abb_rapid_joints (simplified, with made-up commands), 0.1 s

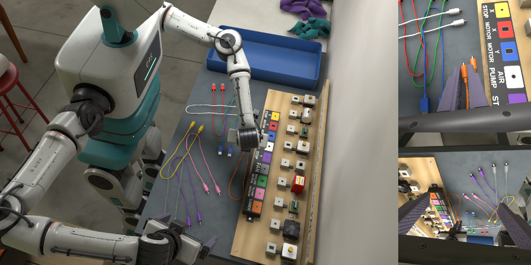R joints 28 100 -33 104 132 -73 -76, 373 -378 211, 12 57 -82, -98 21 0, 128. L joints 88 -11 -120 60 93 -99 -17, 461 78 47, -4 60 -80, 100 7 0, 11. Torso joints 401. Base. Camera 484 -725 1124, -15 58 -80, 97 26 1
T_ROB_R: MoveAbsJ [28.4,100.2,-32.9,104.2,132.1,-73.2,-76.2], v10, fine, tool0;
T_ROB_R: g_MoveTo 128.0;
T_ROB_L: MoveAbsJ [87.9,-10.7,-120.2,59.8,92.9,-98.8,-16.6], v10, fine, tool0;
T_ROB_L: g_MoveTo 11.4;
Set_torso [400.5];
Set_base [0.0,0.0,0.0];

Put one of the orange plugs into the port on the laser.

T_ROB_R: MoveAbsJ [28.9,100.1,-32.9,104.2,132.0,-73.6,-75.8], v20, fine, tool0;
T_ROB_L: MoveAbsJ [94.1,-1.5,-112.4,65.5,97.4,-90.5,-16.6], v400, fine, tool0;
T_ROB_L: g_MoveTo 0.3;
Set_torso [398.2];
Set_base [-0.1,0.0,0.0];
